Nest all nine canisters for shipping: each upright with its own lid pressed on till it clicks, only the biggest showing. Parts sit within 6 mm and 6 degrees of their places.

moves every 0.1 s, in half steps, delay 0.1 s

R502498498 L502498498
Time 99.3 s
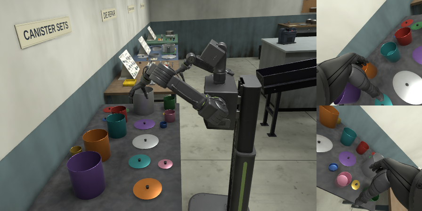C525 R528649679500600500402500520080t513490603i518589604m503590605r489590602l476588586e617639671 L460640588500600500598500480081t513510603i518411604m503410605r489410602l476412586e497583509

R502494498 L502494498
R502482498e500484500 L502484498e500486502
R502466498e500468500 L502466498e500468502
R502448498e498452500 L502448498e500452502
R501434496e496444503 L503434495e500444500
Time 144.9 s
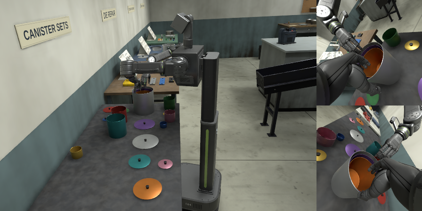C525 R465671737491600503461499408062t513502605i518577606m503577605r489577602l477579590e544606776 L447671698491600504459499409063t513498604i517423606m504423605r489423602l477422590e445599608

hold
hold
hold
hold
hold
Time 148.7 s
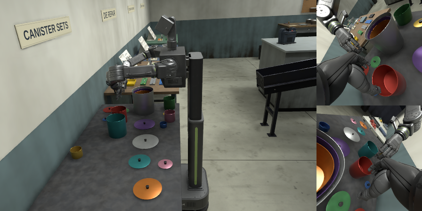C525 R418674715490599501486500401062t513502605i518577606m503577605r489577602l477579590e485608773 L412674673490599501484500401063t513498604i517423606m504423605r489423602l477422590e432600584

R500558498e496556499 L502560498e500562502
R502554498e498558498 L502554498e500560500
R502542498e500552500 L502542498e500550500
R504526497e500538500 L502526498e500536500
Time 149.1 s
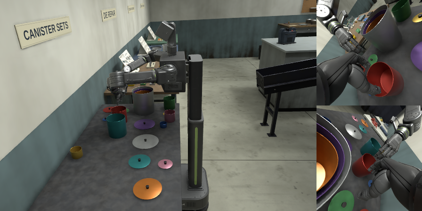C525 R418684715490599501486500401062t513502605i518577606m503577605r489577602l477579590e484617773 L411684673490599501484500401063t513498604i517423606m504423605r489423602l477422590e432609585

hold
hold
hold
hold
R497502492500494502500t500504500i500496500m500495500r500495500l500495501 L507502495500494502500t500494500i500504500m500506500r500505500l500509501
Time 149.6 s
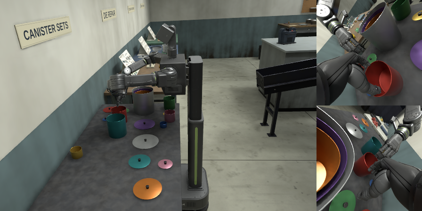C525 R418686715490599501486500401062t513502605i518577606m503577605r489577602l477579590e485621773 L411686673490599501484500401063t513498604i517423606m504423605r489423602l477422590e432613584

R490506485501488504500t500510500i500490500m500489500r500489500l500489501 L511506490501486504500t500489500i500510500m500511500r500511500
R480510475501476506500t500511500i500490500l500493501 L516510484501474508500t500494500i500510500m500507500l500508501
R473514466501468508500t500505500i500498500m500499500r500496500l500497500 L521516477499466510500t500495500i500503500m500505500r500505500e505440505
R468516458499462510500t501521497i500490499m500495499r500498500l500498500 L526518474499462510500t499500500i501500500m500500501r501502500e504464499
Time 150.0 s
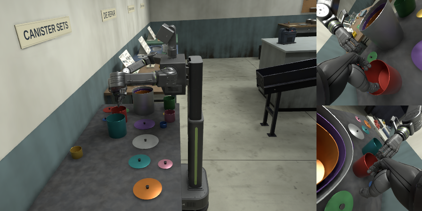C525 R416687713488599501494500400044t513511605i518568606m504567606r489567602l477570592e482622771 L412687671487599500493499400046t513490604i517432606m504432605r489433602l477431592e432610584

R467518454500458512500t500502500i500498500m500498500l500498500 L528518474499460510500t500489499i500504499m500503500e504508475
R467518452498458512500t501512498i500491499m500494499 L527518478501458510500t500499500i500502500m500502500r500501500e503550465
R468520450498458512500t499492500i500503500m500501500 L523518480502456512500t501492499i500505499m500504499
R470520450498458512500m500501500 L518518483500454512500t500502500i500500501m500501500
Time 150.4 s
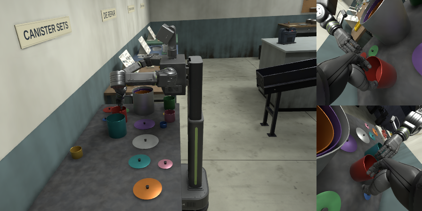C525 R410690706482598496517500401029t513521604i518562605m504564605r489566602l477568592e473626766 L416691667482598496515499401039t513485604i517434605m504434605r490434602l477432592e433608582

R470518450498460512500t499492501i500504500 L516518484498456512500i501500500
R475516457498466510500 L512514486498464510500i500499500m500499500
R483510466497474508500 L510512488499472508500
R491506479499484506500 L507506493499482506500
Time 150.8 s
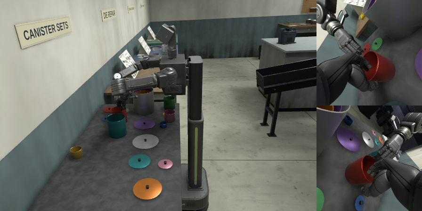C525 R405693698478597490538500407040t512513605i518565605m504565605r489566602l477568592e465629759 L419693665478597491537499407039t513486604i518435605m504435605r489434602l477432592e433619578

Re486498488
hold
R502498498
hold
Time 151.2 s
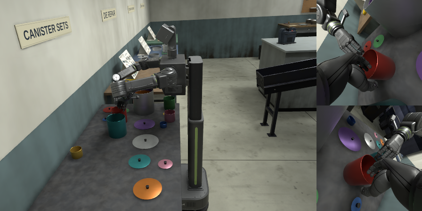C525 R404694696476597489543500410040t512513605i518565605m504565605r489566602l477568592e463630756 L419694664477597489543500410039t513486604i518435605m504435605r489434602l477432592e433622578

hold
R499508492506500487500 L494508501506500487500
R496518486512500474500 L488518504512500474500
R494532487519500463500 L486532502519500463500e503502492
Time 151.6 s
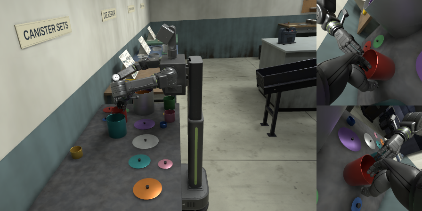C525 R404695696479597490543500410040t512513605i518565605m504565605r489566602l477568592e462630756 L419695664479597490543500410039t513486604i518435605m504435605r489434602l477432592e433622578

R494540489518500461500 L488540498520500461500
R497544494514500472500 L495544495516500471500
R500540500 L501540494
R497528508 L508528489
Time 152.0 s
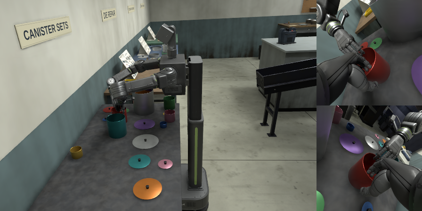C525 R403701695499600499543499410040t512513605i518565605m504566605r489566602l477568592e454632745 L417701665499600499543500410039t513486604i518435605m504435605r489434602l477432592e434623577

R496514517502500500500 L510514484
R494504517 L512506482
R494500515 L510502482
R496500511 L508500487
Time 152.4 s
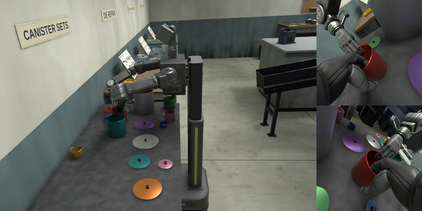C525 R402704697500600500543500410041t512513605i518567605m504566605r489566602l477569592e454634743 L418704663500600500543500410040t513486604i518433605m504435605r489434602l477431592e435625575

Rl500498500 L506500489l500502500
R499498508i500496500 Li500504500l500504500
Ri500495500l500495501 Li500505500
Ri500494500m500498500r501497500l499495501 Li500507500r501503500l500506501
Ri500492500m500497500l499494501 Li500508500m500503500
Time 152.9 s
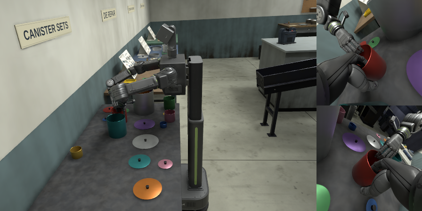C525 R402704697500600500544500410043t512513605i518570605m503568606r490568603l477571591e453634743 L419704662500600500542500409043t513487604i517430606m504432605r490432603l477429591e435625574

Rl499493501 Lr501504499l500507501
Ri500491500r500496499 Li500509499m500504500r500504499
R499496506i500490499m500496499l500492501 L505498493i500510499r500504499l499508501
R499490506r500496499 L505490493i500510499r500505499
R499470506i499489499l499492500 L505472493i500511499m500504499l499508501
R499444504m500496499r500496499l499491500 L504448489l499508501
R500414500500504500500i500489499e503456520 L504418483500500500500i500512499m500504499l499509501
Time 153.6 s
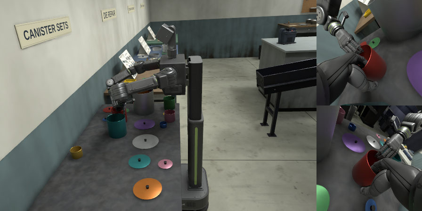C525 R402702697500600500544500410042t512513605i517568606m503567605r490567602l477570591e453634743 L419702662500600500542500409042t513487604i517431605m503433605r490433602l477430592e435624574

R503388493500506500500i500488499e499434520 L504390475m500504499e510410472
R504368487l499491501e497418519 L505370469500502500500i501513498l499509500
R504358483500508500500e498416514 L505360465m500504499
R507362477500508500500i501487498r499496500 L506366457498504498500i501513498r500504500l499509500
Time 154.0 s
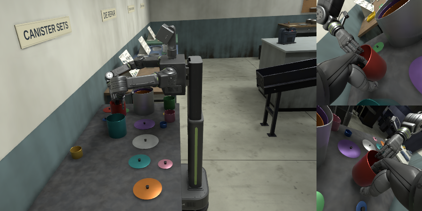C525 R402685695500600500543500410042t512513605i517568606m503566605r490566602l476569591e454625746 L418685659499600501541501409041t513487604i518432605m503434605r490434602l477431592e436612570

R507376465500512500500l499490501 L506378445498504498500i500513498
R512404444500514500500i501486498m500496500 L504406420498508498500i500514498r499504500l498509500
R516434417500518500500r500496500e487464480 L504436392500512498500m500504500
R519462394500522500500i500486498l498490500 L503464368500516498500l498510501
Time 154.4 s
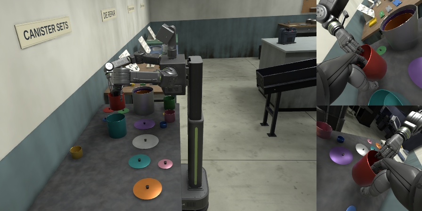C525 R404666687500600500539500408041t512513605i518568606m503566605r489566602l476569592e454614748 L418666651499600500537500407041t513487604i518432605m503434605r489434602l477431591e442598562

R523482379500524500500i500485498m500496499l498489500 L503484354500518498500i500515498r500504500
R524494375500524500500i500485497l499489500 L502496348500520500500l499510501e589538394
R524504377498524500500i500485497 L502506350500520500500
R522508390498522500500i500485497l500490500 L502510362498518500500i500515498l499510500
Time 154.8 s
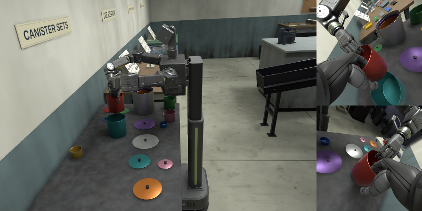C525 R407663667500600501528501404040t512513605i517567605m503565605r489566602l476568592e450610742 L418663630499600501526501404040t513487604i518433605m503435606r489434602l476432592e454601545

R519510410498520500500i500485497 L503512384498514498500m500503499
R513508439498516500500m501497499l499490500 L504510417498510498500i500516497
R508506471i500484497l499489500 L503506449l499510500
Lr500503499
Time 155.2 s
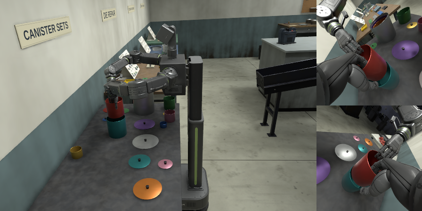C525 R410665651500600501520501402040t512513605i517567605m503565605r489565602l477568592e446610733 L417665613500600501517501402040t513487604i518433605m503435605r489435602l476432592e466607534

Rr501498499 L504500487l499510500
Rl498489500 Li500516497
Ri501484497m500498499 Li500517497l499511500
Rr500498500 L503500492m501502499r500502500
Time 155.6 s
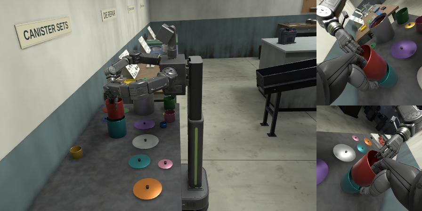C525 R411665650500600500519500402040t512513605i517567605m504565605r490565602l476568592e445610732 L417665612500600501517501401040t513487604i517433605m503435605r489435602l476433592e467608533

R494506513l499489500 L497506490
R488514512i500483498 L493514491
R488524514 L493524491
R492532513m500498500r499499500l499488501 L497534492i500518497
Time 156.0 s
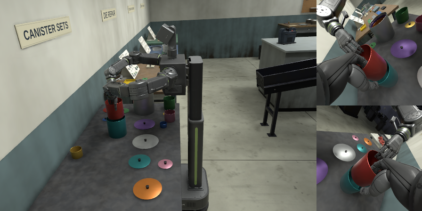C525 R410666649500600500519500402040t512513605i518567605m504565605r490565602l477568592e445610732 L417666611500600500517500401040t513487604i517433605m504435605r489434602l476433592e466608533

R496542515i500482497m499498500 L501544492
R500552514500504502500 L505552493r501502499
R500566514i499482496 L507566493498498502500m499502500e491516505
R502578516499504504500m500499500l498488500 L507578493i501518496l498512500
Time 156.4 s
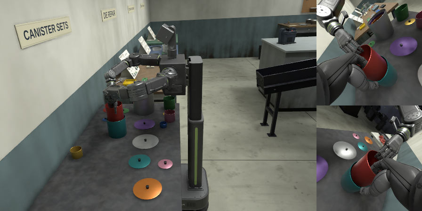C525 R409673649500600500519500402040t512513605i518566606m503565605r489566602l477567592e445614731 L416673612500600500517500401040t513487604i517434605m504435605r490435602l476433592e465610534

R500588516e502544502 L507586493497498505500r500501500
R502592516499502504500l497488500 L507590493l497512500
R500594514l497488499 L507592491499496504500i500518496m500501500
R500590514 L507590491
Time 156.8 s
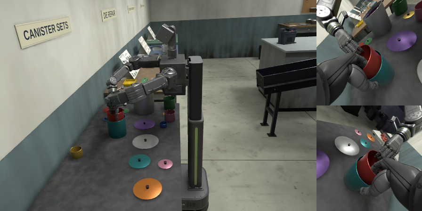C525 R410687649499600499519499402040t512513605i517566606m503565605r489566602l476567593e445621730 L416687612498600500516500401040t513487604i518434605m503435605r490435602l476433592e462613536

R500580514500504502500 L507580491l498511500
R498566516i501483496r501500500 L505568491i500518496r499500500l497511500e486524512
R498550516m501500500l498489500 L505550491l496511500
R498536516 L505536491498498500500m501500500l497511500
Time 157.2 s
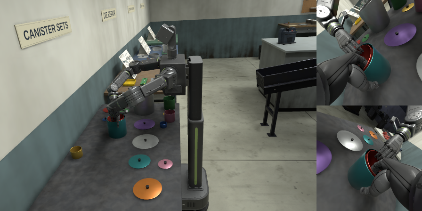C525 R410700649498600499520500402040t512513605i517566605m503565605r489565602l475567592e445629728 L416700612498600500517500401040t513487604i518434605m503435605r490435602l476433592e459618538

R498520514
R498510514i500482496r500501500 L504510489r500500501l496511500
Rl496488500 L504504489l498510500
Rl498489500 Ll496510500
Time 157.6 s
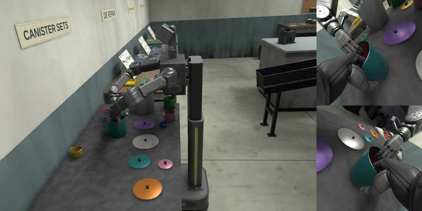C525 R410703649498600499519499402040t512513605i518566605m504565605r490566602l476567592e445632727 L417703612497600499516500401040t513487604i518434605m504435605r489434602l476434592e458620539

Rm499500500 Lm499499500l498510500
Rl496488500 Lr500500499l496510500
R498502512t500495500i500488498m500506500r500505500l497493501 L503502492t500506500i500513498m499494500r500494499l499505501
R499502508t500493500i500491499m500507500r500507500l499495502 L501502496t500507500i500510499m500493500r500493499l498503501
R499502506i501492499l500497501 L502502500i500509499l498504501
R500502500i501493499m500503500l498496501 L501502506i500509499l499503501
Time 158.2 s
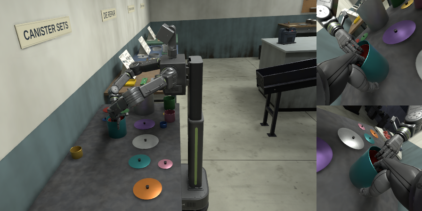C525 R410703649498600499519499402046t512509605i518566605m503570605r490570602l476568593e445632727 L417703612497600499517500401046t513491604i518433605m503430605r489430602l477432592e458620539

Ri500494499l498497500 L501502506i499507499
R502500500i500495500 Li499505499l498502500
R500486502i500498500l498499500 L502486502i500503500
R502462502i500499500l496500500e495470505 L502462502i500501500
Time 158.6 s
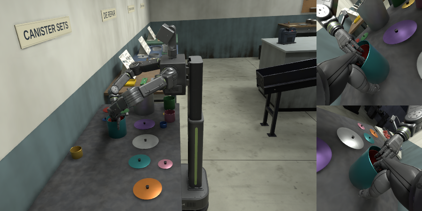C525 R410703649498600499518500402050t512506605i518565605m503572605r490573602l477567593e445632727 L416703613497600499517500402049t513493604i517436605m503427605r489427602l477433593e457620540

R498446502i500501500l498499500 L500446500i500499500
R496448503501500496500i499502500l499499500 L497450494501500496500i500498500l497500500
R494464503i499503500l501503500 L495466495i500497500l501496500
R494480501501500496500i499504500l502507499 L495482497i500496500l502493499
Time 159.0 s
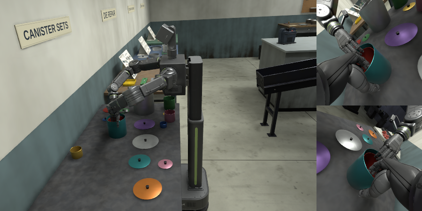C525 R409697649498600499518500402050t512506605i518566605m503572605r490573602l475567593e445627728 L416697612498600499518500402050t513493604i517434605m503427605r489427602l475434593e459617538

R498492500i500505500 L498492500502500498500i500495500l502493499
Rl502504499 Li500496500l501495499
Ri500503500l501502500 L502498502i500497500
Ll501499500
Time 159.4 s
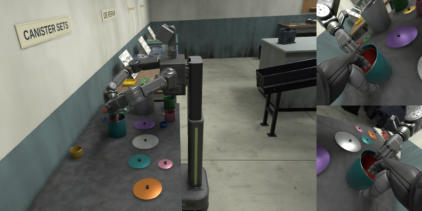C525 R408695649500600500518500402053t512506605i517571605m503572605r490573602l477573592e444627727 L415695612500600500517500402053t513493604i517429605m503427605r489427602l476426592e460617538

hold
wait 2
R503500504 L503498504
L503498506
R503498506
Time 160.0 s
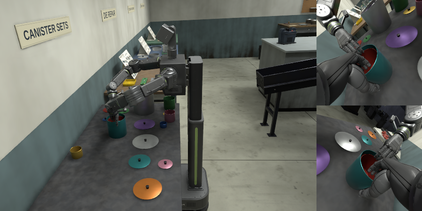C525 R409695649500600500518500402054t512506605i517573605m503572605r490573602l477574592e444627727 L415695612500600500517500402054t513494604i517428605m503427605r489427602l477425592e460617538

R503498504
hold
hold
R503500504t500502500i500498500m500498500r500498500l500499500 L504500499t500497500i500503500m500502500r500503500l500501500
R501502508t500504500i500495500m500495500r500495500l500496500 L503502495t500494500i500505500m500505500r500506500l500504500
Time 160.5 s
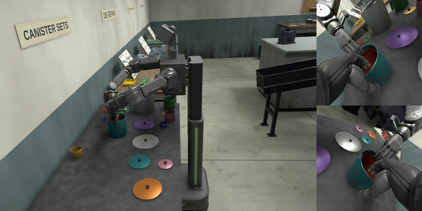C525 R409695649500600500518500402054t512506605i517573605m503572605r490573602l477574592e444627728 L415695612500600500517500402054t513494604i517428605m503427605r489427602l477425592e459617538

R501502510 L505502493i500505500
R502502512t500504500i500495500m500495500r500495500l499497500 L505502491t500496500i500504500m500505500l500504500
R501502510t500504500l499497500 L505502493t500490500i500505500l500503500
R501502510t501505500i500497500m500499500 L503502495t500499500i500502500l500501500
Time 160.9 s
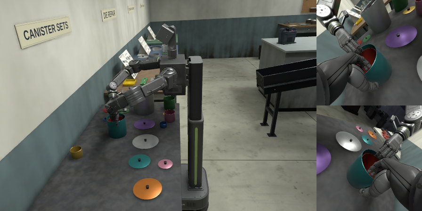C525 R408695651500600500518500402045t512510605i517568605m503568605r490568602l477570592e445627728 L416695611500600500518500402043t513488604i517433605m503432605r489433602l477429592e460618537

R500502512t501517497i500491499m500495499 L505502491t500491499i500505500m500503500l499502500
R499500518t500502500i500498500m500499500 L504500485t500503500i500499500m500501500
R499500518t500497500i501500500 L506500485
R499500518m500501500r499498500 L504500487r500501500l500501500
